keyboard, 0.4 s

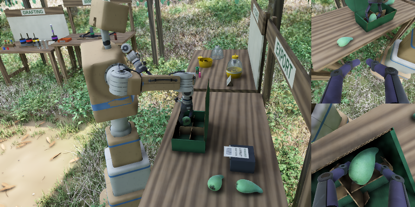R 106 861 1289, -6 99 16, 70 -7 71, 53, tips 0 -36 146, 0 33 146. L -106 739 1626, 50 69 -52, -72 -1 -70, 14, tips 0 15 146, 0 -15 147. Base. Camera 921, -5 49 87, 100 9 0

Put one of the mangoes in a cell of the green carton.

R> f18 x15
